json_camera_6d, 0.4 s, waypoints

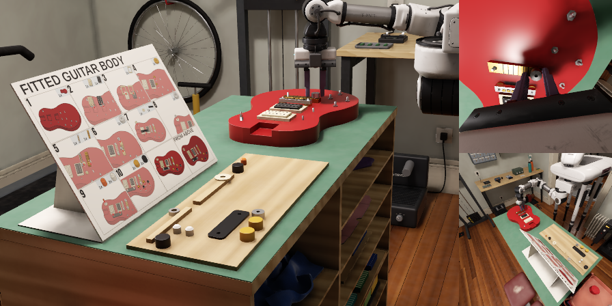R 238 -170 1643, 4 94 32, 99 -1 -12, 28. Base. Camera 1335, -5 -94 -32
{"arm": {"position": [0.238, -0.170, 1.643], "rotation": [0.111, -0.327, 0.938, 0.993, -0.006, -0.120], "gripper": 0.028}, "base": [0.000, 0.000, 0.000]}

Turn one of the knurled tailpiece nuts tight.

{"arm": {"position": [0.238, -0.170, 1.643], "rotation": [-0.703, -0.199, 0.682, 0.709, -0.258, 0.656], "gripper": 0.028}, "base": [0.000, 0.000, 0.000]}
